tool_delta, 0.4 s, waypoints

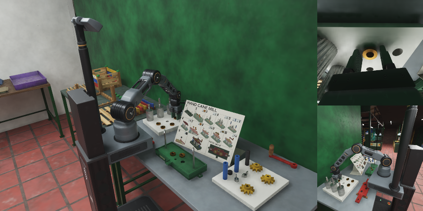R 74 873 1754, 0 100 -1, 65 0 -76, 47. Base. Camera 918, -3 40 92, 100 7 0

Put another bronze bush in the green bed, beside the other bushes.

R500500500500500500480 B500500500
